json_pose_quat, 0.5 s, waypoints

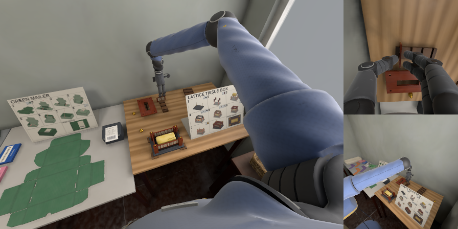R 947 -222 914, -7 0 -100, -100 1 7, 12, tips 0 -18 176, 15 16 178, -15 16 178. Base. Head -19 48. Camera 134 -32 1587, 63 -22 -75, -33 -94 0
{"arm": {"position": [0.947, -0.222, 0.914], "rotation": [0.026, 0.703, -0.710, -0.025], "gripper": 0.012, "thumb": [0.000, -0.018, 0.176], "index": [0.015, 0.016, 0.178], "middle": [-0.015, 0.016, 0.178]}, "base": [0.000, 0.000, 0.000], "head": [-0.337, 0.836]}

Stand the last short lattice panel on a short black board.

{"arm": {"position": [0.945, -0.219, 0.883], "rotation": [0.026, 0.703, -0.711, -0.024]}}
